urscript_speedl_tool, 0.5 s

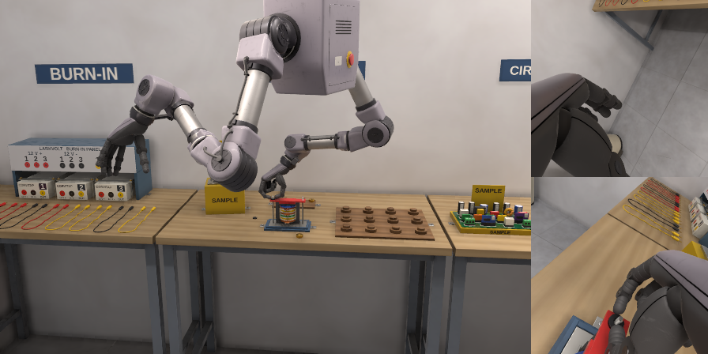R 14 587 1870, 0 99 -17, -99 2 12, 6, tips 15 29 109, 22 56 110, 5 45 64, -12 42 57, -28 40 52. L -368 335 1344, 1 95 -32, 88 -16 -45, 96, tips 15 12 123, 26 -105 124, 5 -106 125, -16 -106 122, -40 -102 103. Base. Camera 686, 0 26 97, 100 2 0

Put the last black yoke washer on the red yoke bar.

speedl(in_tool([-0.001, 0.009, -0.049, 0.01, -0.01, -0.07]), a=5) # right
rq_move(190) # right
set_thumb([0.000, -0.019, 0.002]) # right
set_index([0.003, 0.032, -0.001]) # right
set_middle([0.000, -0.003, 0.017]) # right
set_ring([0.000, -0.002, 0.014]) # right
set_little([0.000, -0.002, 0.013]) # right
speedl(in_tool([0.000, 0.000, 0.000, 0.00, 0.00, 0.00]), a=5) # left
rq_move(0) # left
set_thumb([0.000, 0.000, 0.000]) # left
set_index([0.000, 0.000, 0.000]) # left
set_middle([0.000, 0.000, 0.000]) # left
set_ring([0.000, 0.000, 0.000]) # left
set_little([0.000, 0.000, 0.000]) # left
set_base([0.000, 0.000, 0.000])
